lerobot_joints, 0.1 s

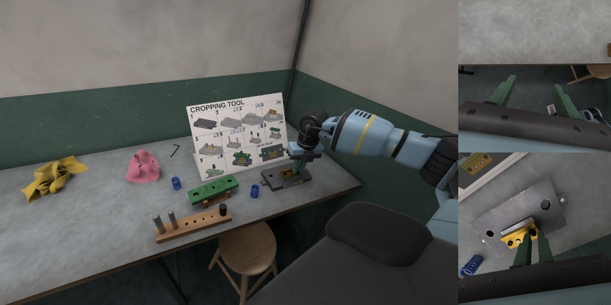R joints 74 77 -56 92 -99 85 40, 449 -531 65, 0 0 -100, -46 -89 0, 13. L joints 60 74 -35 127 -109 73 20, 461 330 146, 42 -20 -89, -44 -90 0, 68. Torso joints 427. Base. Head -32 39. Camera 176 -45 547, 66 -41 -63, -53 -85 0
{"right_j1.pos": 73.6, "right_j2.pos": 76.6, "right_j3.pos": -55.8, "right_j4.pos": 91.9, "right_j5.pos": -99.0, "right_j6.pos": 84.7, "right_j7.pos": 40.1, "right_grip.pos": 12, "left_j1.pos": 60.0, "left_j2.pos": 74.3, "left_j3.pos": -35.0, "left_j4.pos": 127.0, "left_j5.pos": -108.6, "left_j6.pos": 72.8, "left_j7.pos": 20.0, "left_grip.pos": 62, "t1.pos": 426.9, "forward.pos": 0.0, "left.pos": 0.0, "turn_left.pos": 0.0, "pan.pos": -32.0, "tilt.pos": 39.1}

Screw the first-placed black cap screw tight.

{"right_j1.pos": 73.4, "right_j2.pos": 76.8, "right_j3.pos": -55.7, "right_j4.pos": 91.7, "right_j5.pos": -99.0, "right_j6.pos": 84.5, "right_j7.pos": 14.2, "right_grip.pos": 21, "left_j1.pos": 60.0, "left_j2.pos": 74.3, "left_j3.pos": -35.0, "left_j4.pos": 127.0, "left_j5.pos": -108.6, "left_j6.pos": 72.8, "left_j7.pos": 20.0, "left_grip.pos": 62, "t1.pos": 426.8, "forward.pos": -0.1, "left.pos": -0.1, "turn_left.pos": 0.0, "pan.pos": -31.9, "tilt.pos": 39.1}
